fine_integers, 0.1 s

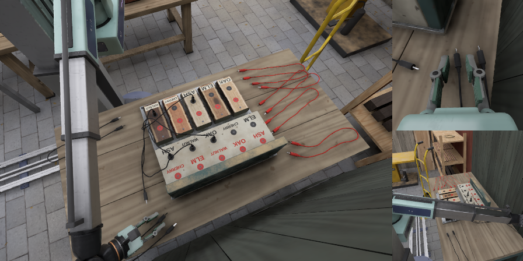R 232 -796 847, 71 41 -57, 50 -86 0, 29. Base. Camera 373 -808 1606, 5 41 -91, 99 -13 -1
23156,-79598,84680,-25018,-6771,-13040,2946,0,0,0

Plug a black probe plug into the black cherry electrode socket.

23535,-79466,83888,-25035,-6773,-13046,2946,0,2,-2
